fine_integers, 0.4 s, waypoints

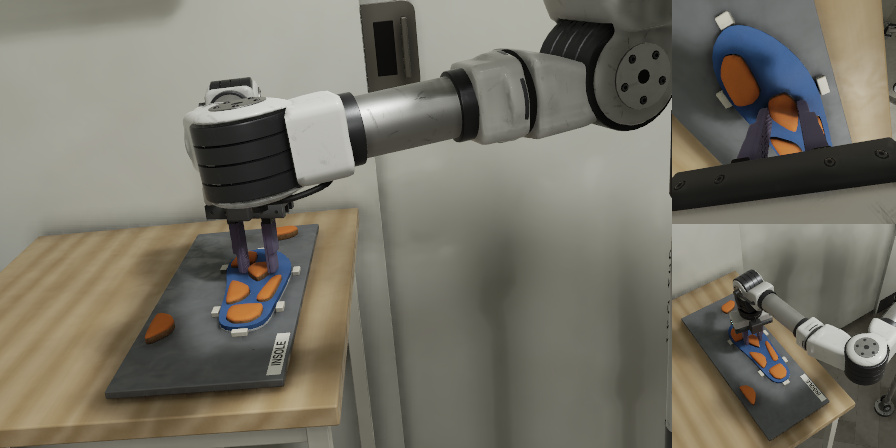R 724 9 36, 1 0 -100, -94 -33 -1, 31. Base. Camera -34 846 471, 56 -76 -33, -82 -56 -11
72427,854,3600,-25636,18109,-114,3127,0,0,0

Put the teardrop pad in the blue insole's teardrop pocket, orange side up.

72430,838,3334,-25632,18107,-106,4627,-11,-3,0
